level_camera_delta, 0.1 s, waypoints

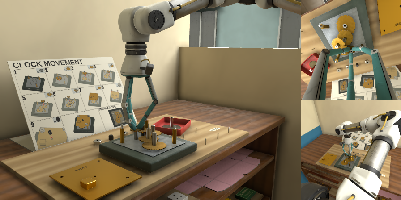R -40 233 795, 0 100 1, -100 0 4, 7, tips 0 -9 199, 9 5 199, -9 6 199. Base. Camera 320, 0 20 98, 100 0 0

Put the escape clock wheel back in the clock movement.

R501502499499500500493t500506498i491496497m509495497 B500501500
